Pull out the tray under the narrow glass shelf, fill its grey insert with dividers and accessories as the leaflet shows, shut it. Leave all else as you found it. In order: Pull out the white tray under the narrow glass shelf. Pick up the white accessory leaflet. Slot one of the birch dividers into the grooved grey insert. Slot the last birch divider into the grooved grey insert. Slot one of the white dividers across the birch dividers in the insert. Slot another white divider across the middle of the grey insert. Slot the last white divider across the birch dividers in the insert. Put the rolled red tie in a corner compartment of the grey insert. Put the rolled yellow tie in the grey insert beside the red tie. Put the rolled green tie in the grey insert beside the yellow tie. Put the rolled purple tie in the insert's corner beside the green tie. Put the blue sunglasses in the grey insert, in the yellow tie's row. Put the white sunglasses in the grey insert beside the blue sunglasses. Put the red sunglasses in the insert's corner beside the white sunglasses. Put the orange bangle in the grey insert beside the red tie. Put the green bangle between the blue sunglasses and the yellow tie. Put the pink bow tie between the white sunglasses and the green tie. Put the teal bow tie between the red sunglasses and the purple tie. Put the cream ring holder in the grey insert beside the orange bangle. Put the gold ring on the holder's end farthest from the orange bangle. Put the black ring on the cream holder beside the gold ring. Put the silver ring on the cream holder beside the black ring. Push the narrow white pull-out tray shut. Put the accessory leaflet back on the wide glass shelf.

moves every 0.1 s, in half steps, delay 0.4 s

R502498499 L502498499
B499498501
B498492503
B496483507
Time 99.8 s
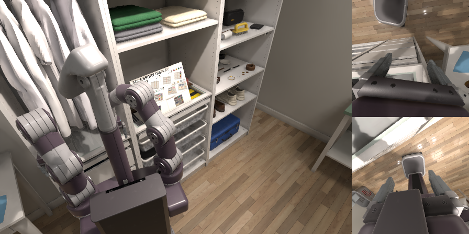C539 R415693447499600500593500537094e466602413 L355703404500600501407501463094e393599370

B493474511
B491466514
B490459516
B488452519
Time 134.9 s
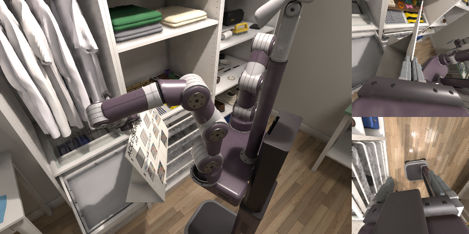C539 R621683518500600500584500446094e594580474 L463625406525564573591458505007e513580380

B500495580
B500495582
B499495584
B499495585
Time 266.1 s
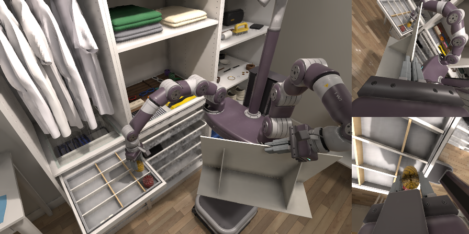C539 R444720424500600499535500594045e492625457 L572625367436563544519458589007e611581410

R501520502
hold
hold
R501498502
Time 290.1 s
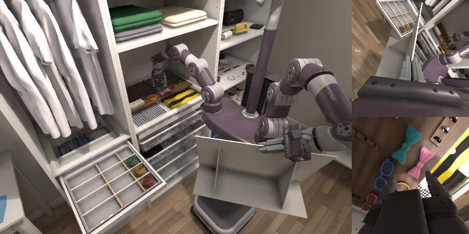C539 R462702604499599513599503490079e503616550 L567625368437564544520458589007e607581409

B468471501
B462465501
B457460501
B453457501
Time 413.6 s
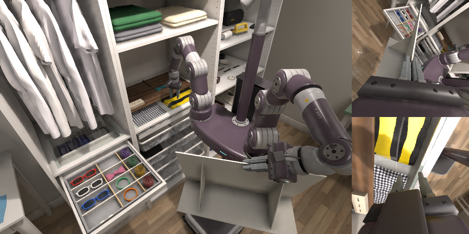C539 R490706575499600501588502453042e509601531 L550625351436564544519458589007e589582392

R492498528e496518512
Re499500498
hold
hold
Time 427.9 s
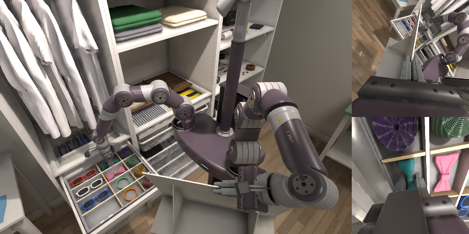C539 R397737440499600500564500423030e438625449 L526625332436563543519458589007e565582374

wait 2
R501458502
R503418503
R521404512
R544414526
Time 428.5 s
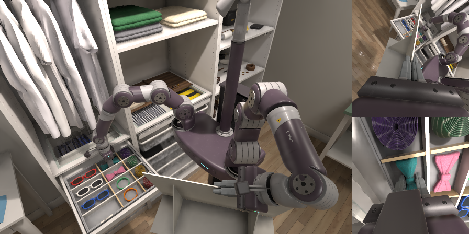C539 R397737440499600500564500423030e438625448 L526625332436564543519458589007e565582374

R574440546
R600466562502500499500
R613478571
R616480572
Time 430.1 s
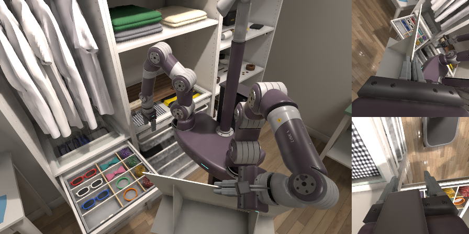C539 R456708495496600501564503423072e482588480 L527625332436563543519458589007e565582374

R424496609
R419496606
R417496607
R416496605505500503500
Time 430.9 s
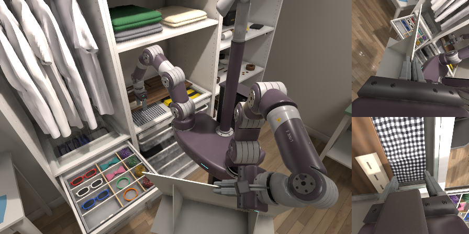C539 R433706541497600503563504423072e469601503 L526625332436564543519458589007e565582374

hold
hold
hold
hold
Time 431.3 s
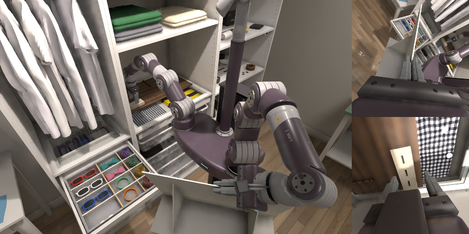C539 R418706560496600504563505423072e461615513 L526625333436564543519458589007e565582374

hold
hold
hold
hold
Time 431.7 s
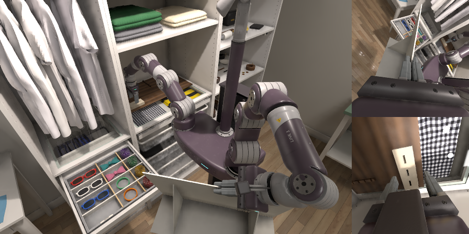C539 R418705560495600505563507423072e461614513 L526625332436563543519458589007e565582374

R501496496
hold
hold
hold
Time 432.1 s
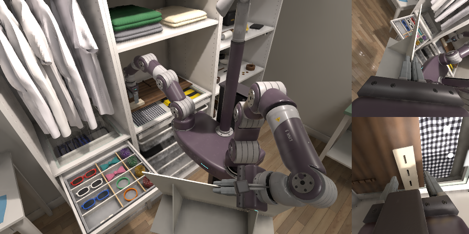C539 R418705561495600505563507423072e461614513 L526625332436564543519458589007e565582374

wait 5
R494526506499500498500
R487552511496500495500
R489556510
R495544504
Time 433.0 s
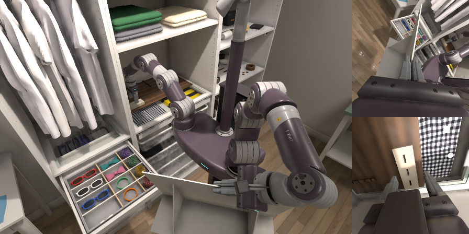C539 R418705560495600505563507423072e461614513 L526625332436564543519458589007e565582374

R500522500
R503504497
hold
hold
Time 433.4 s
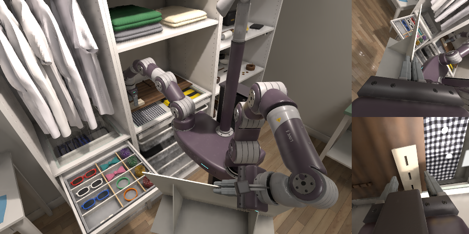C539 R416714562498600503563503423072e457623516 L526625332436564543519458589007e565582374

hold
R500500500500500500460
R502498499500500500460
R502496499500500500460
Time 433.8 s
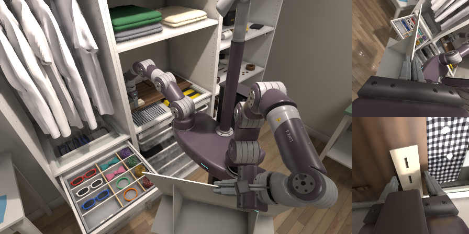C539 R416717562498600503563504423072e457624516 L526625332436563543519458589007e565582374

R502496499500500500490
R501498497500500500490
R501498497500500500490
hold
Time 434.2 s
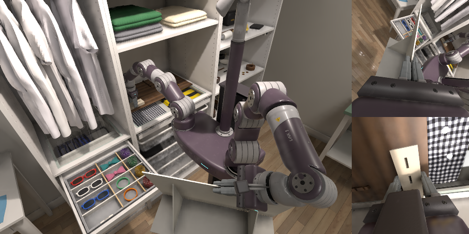C539 R416717562498600503563504423055e457624516 L526625333436564543519458589007e565582374

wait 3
R504476499
R505452496
R516432484
R525428473
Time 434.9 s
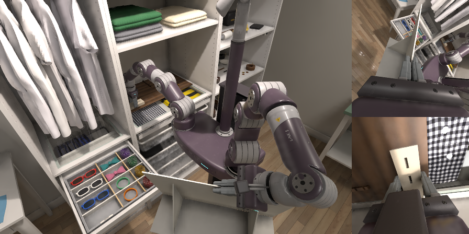C539 R416717562498600503563503423055e457625516 L526625332436564543519458589007e565582374

R519450479
R508480491
hold
hold
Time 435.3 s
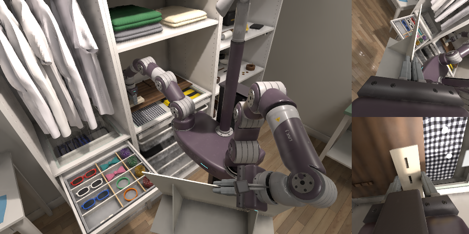C539 R417709561498600503563504423055e459618514 L526625333436564543519458589007e565582374

hold
hold
B503501500
B509504499
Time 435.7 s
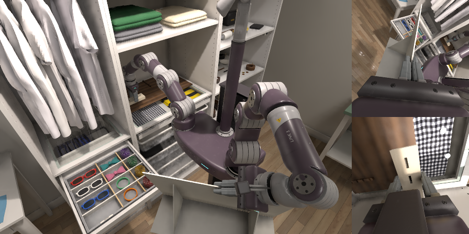C539 R419702558498600503563504423055e461613512 L526625332436564543519458589007e565582374

B513506499
B510505499
hold
hold
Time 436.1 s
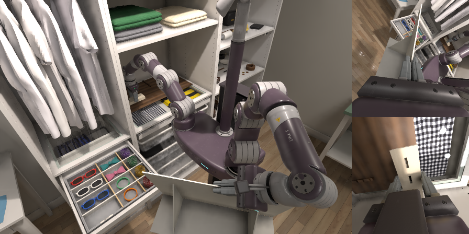C539 R419703558498600503563503423055e460613510 L526625332436564543519458589007e564582373

hold
R538500462500476500500
R570498412500454500500
R586494390499444498500
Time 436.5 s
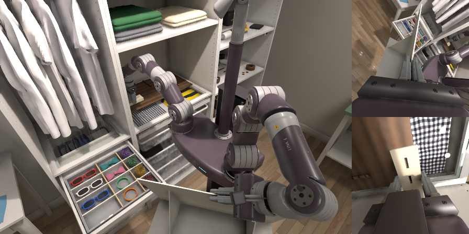C539 R417702553498600503563504422055e459613508 L523626327436563544519458589007e563582370

R589496391499444496500
R588500396499444496500
R585502399497442497500
R580502396497438497500
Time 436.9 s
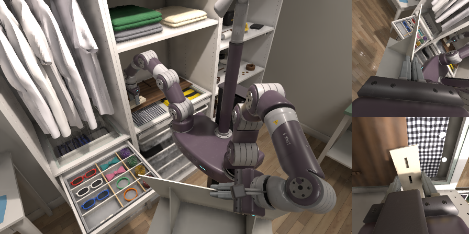C539 R424703547497600503575504434055e464605502 L524625329436564543519459589007e563582370

R574504392499436496500
R562504387499438496500
R547506386499442496500
R516510381497444499500
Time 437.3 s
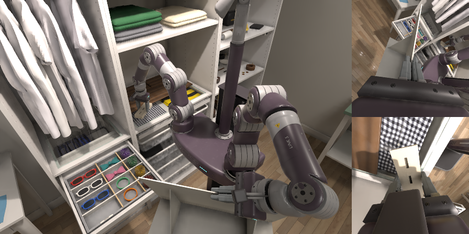C539 R442703524497600503596504471055e475593490 L524625328436564544519458589007e563582370

R488516378497446499500e481492456 L500498500e499502498
R470518377497444499500e465498457 Le499502498
R464520375496444499500
R465520373496444499500
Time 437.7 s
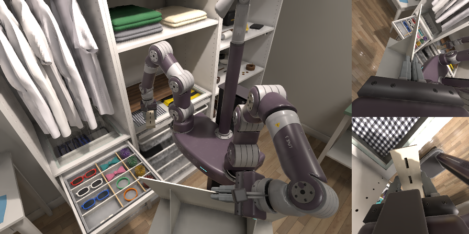C539 R455704501498600503599501516055e483587477 L524625328436563544519458589007e563582370

R467518372496446499500
R465514373496450501500
R463512375496454501500
R460512378496446499500
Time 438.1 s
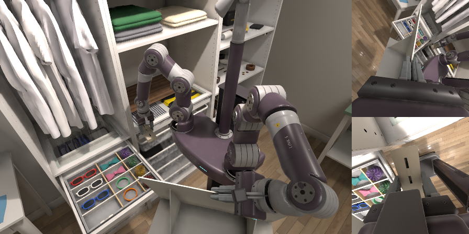C539 R450708474499600503584500554055e477587466 L524625328436564544519458589007e563582370

R456510380496438499500
R452508379496436499500
R450508378497438499500
R449508376498442501500
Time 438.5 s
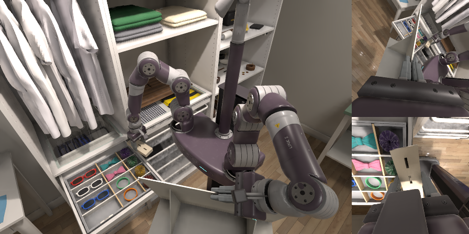C539 R442711448498600503559499581055e470590452 L524625328436563544519458589007e563582370

R450506378496442501500
R450506380496442501500
R450506378498444501500
R450508378498444501500
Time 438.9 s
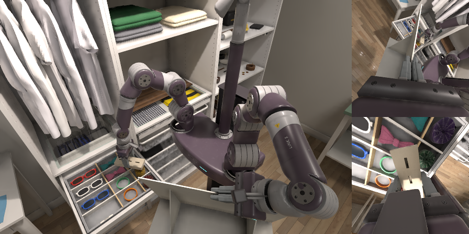C539 R430714418499600502511499599055e462598433 L524625328436563544519458589007e563582370

R450508380498444501500
R455508393496446501500
R463510411496454501500
R475516443498472501500
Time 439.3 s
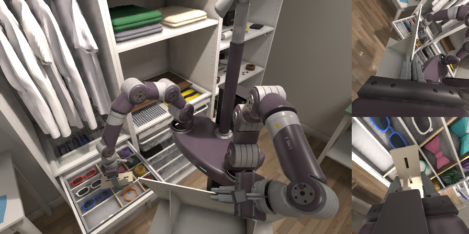C539 R421715395498600501475499597055e458606423 L524625328436563544519458589007e563582370

R489522474
R498514492
R500504500
hold
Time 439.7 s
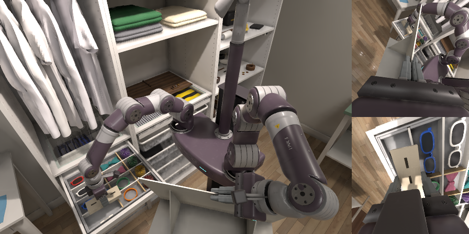C539 R411717373499600500440499580055e453620411 L524625328436563544519458589007e563582370

hold
hold
hold
hold
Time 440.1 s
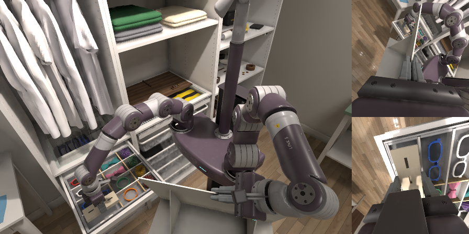C539 R409721369498600499437499578055e452625409 L524625328436563544519458589007e563582370

R499498504
hold
R499498504
hold
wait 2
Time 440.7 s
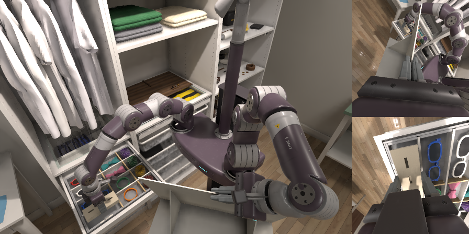C539 R409721369498600499437499578055e452625409 L524625328436563544519458589007e563582370

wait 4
R502508499 Le500512500
R501518496497500499500
R501520496497498499500
R498518494
R501524497
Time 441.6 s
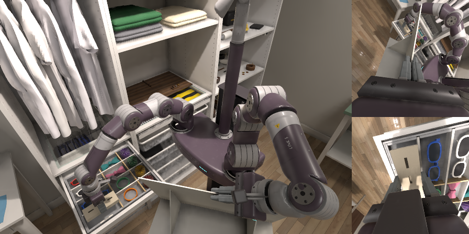C539 R409722369498600499437499578055e452626409 L524625328436564544519458589007e563583370

R502524499
R503524501
R501522502
R501524504
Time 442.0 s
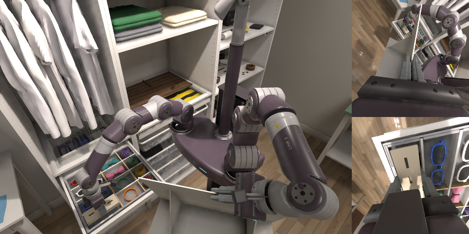C539 R409726368499600499436501577055e451629408 L524625328436563544519458589007e563584370

R501522504
R501512502
hold
hold
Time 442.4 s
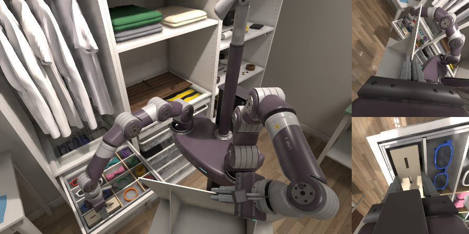C539 R409732367499600499436501577055e450633407 L524625328436563544519458589007e563584370

hold
hold
R501500502500500500510
hold
hold
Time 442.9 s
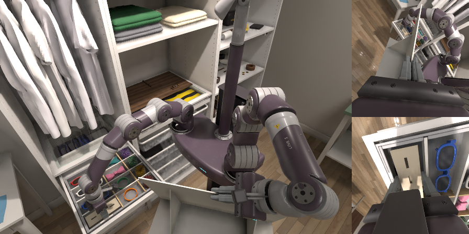C539 R409734367499600498436501577055e450635407 L524625328436563544519458589007e563584370

hold
hold
R501500502498500501497
hold
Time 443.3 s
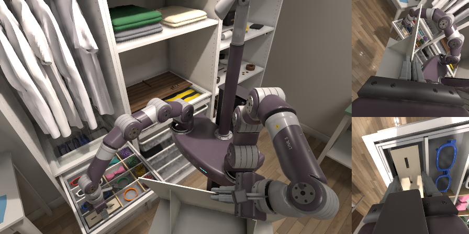C539 R409734367499600499436501577060e450635407 L524625328436563544519458589007e563584370

hold
hold
R501458502
R503420510500502500500
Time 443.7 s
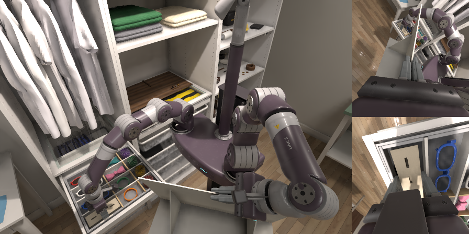C539 R409734367500600498436501577057e450635407 L524625328436563544519458589007e563584370

R518418542500508500500
R534440579502514499500
R545462607502520499500
R552478622504524499500
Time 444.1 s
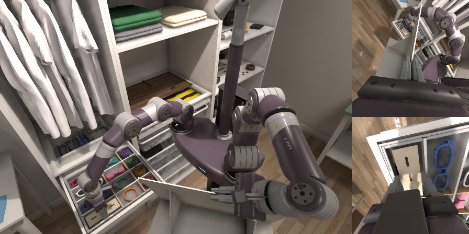C539 R409726368499600498437501577057e451629408 L524625328436563544519458589007e563584370

R555486629504526499500
R557488631504526499500
R557486631504526499500
R557486631504526499500
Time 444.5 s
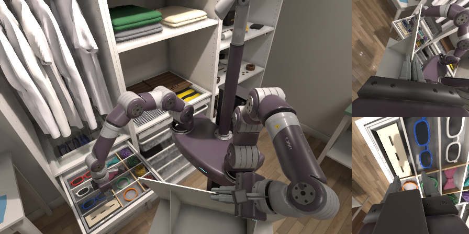C539 R416718385498600498446501584057e455615417 L524625328436563544519458589007e563584370

R557488631504524499500
R557488631504524499500
R557488631504526499500
R557488629504528499460
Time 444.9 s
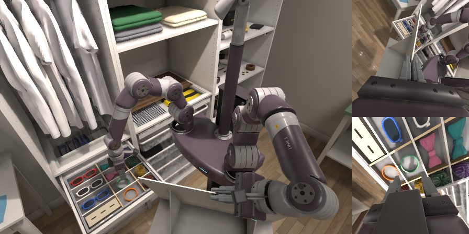C539 R428715412498600499463500593057e461601431 L524625328436563544519458589007e563584370

R555490629504526499460
R553490630504524499464
R553490630504524499500
R553492630506524498500
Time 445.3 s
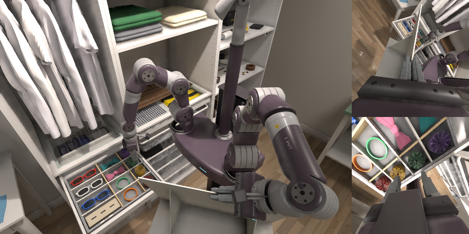C539 R440713439498600501480499598057e468593446 L524625328436564544519458589007e563584370

R553492630506526500500
R557490629504526501500
R562490625504526499500
R569492621506526498500
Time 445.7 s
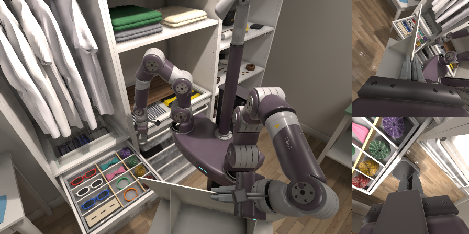C539 R452711470498600502500498600015e477589464 L524625328436564544519458589007e563584370

R578492616506526498500
R585490611506526498500
R590490609506526500500
R590490607504526499500
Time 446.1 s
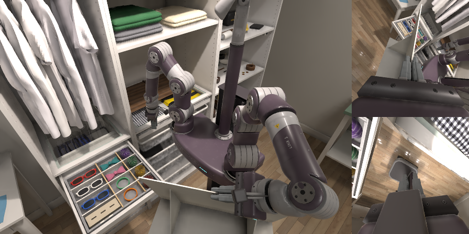C539 R465710496497600503519498598015e484587478 L524625328436564544519458589007e563584370

R577492614504526499500
R559494624504526499500
R533494634504528499500
R511496637504530499500
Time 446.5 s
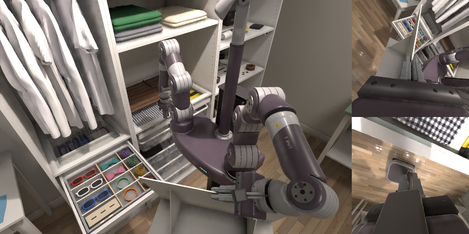C539 R481708516497600505535497593015e491587486 L524625328436564544519458589007e563584370

R490496638504530499500
R477496636504528501500
R468498635504526501500
R464498634504526501500
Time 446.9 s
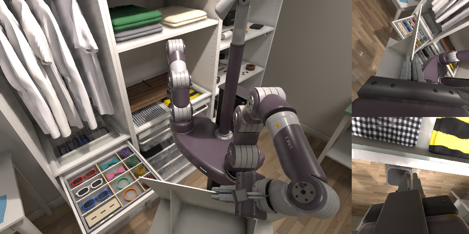C539 R491707543497600506553496585015e498591499 L524625328436563544519458589007e563584370

R462498634505526503500
R463498624505524503500
R477498577
R492498526503506501500
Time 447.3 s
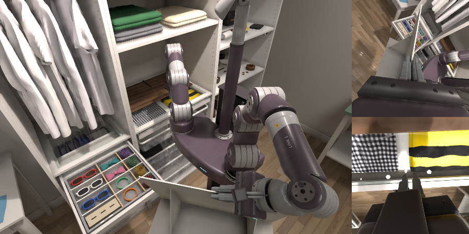C539 R486706572498600508569496572015e495602514 L524625328436564544519458589007e563584370

hold
hold
hold
hold
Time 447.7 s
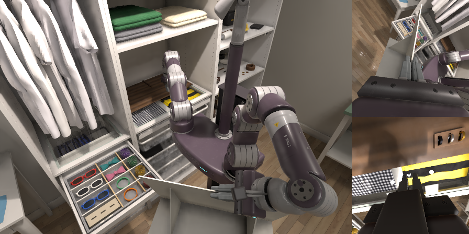C539 R480706593498600509578496563015e492617527 L524625329436564543519458589007e563584370

R497500499
R497500497
hold
hold
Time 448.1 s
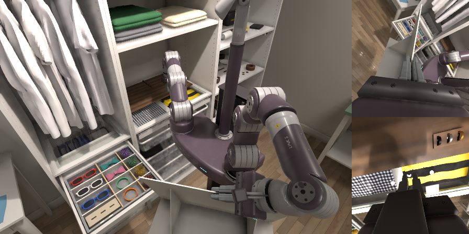C539 R480706593498600510578496562015e492617527 L524625328436563544519458589007e563584370

hold
hold
B497498500
B488493500
B476486500
